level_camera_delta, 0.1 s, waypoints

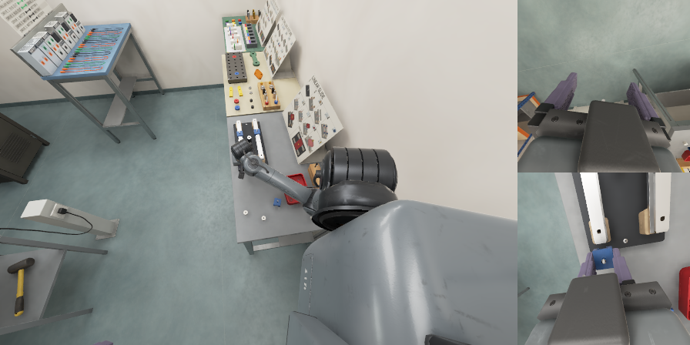R -77 749 478, -4 96 29, 99 0 15, 33. L -469 705 -243, 0 100 0, 22 0 98, 94. Base. Head -77 60. Camera 1673, 0 87 50, 100 0 0

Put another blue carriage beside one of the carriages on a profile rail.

R498500508500498500490 L500500500 B500500500 E500500
